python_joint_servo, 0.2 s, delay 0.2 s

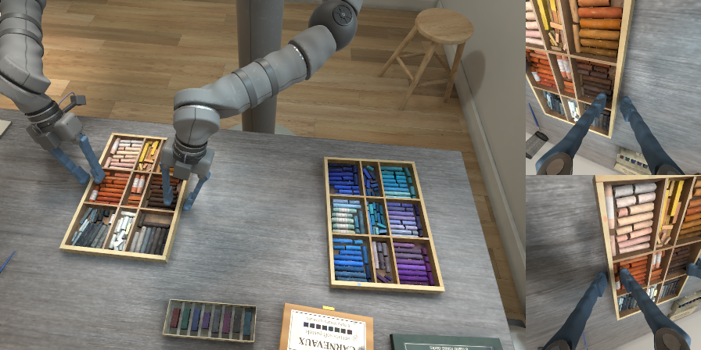R joints 44 54 -53 83 95 -76 41, 598 -362 35, 26 25 -93, -3 97 25, 27. L joints 62 -5 -75 50 77 -75 71, 645 -137 35, 25 -27 -93, 10 96 -25, 29. Camera 999 75 720, -54 -3 -84, -8 100 2
right.servo_j([0.762, 0.934, -0.930, 1.443, 1.659, -1.325, 0.710])
right.gripper.move(0.027)
left.servo_j([1.086, -0.093, -1.309, 0.870, 1.336, -1.305, 1.235])
left.gripper.move(0.029)

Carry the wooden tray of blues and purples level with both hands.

right.servo_j([0.826, 0.948, -0.938, 1.544, 1.691, -1.411, 0.834])
left.servo_j([1.139, 0.017, -1.308, 1.049, 1.417, -1.412, 1.326])
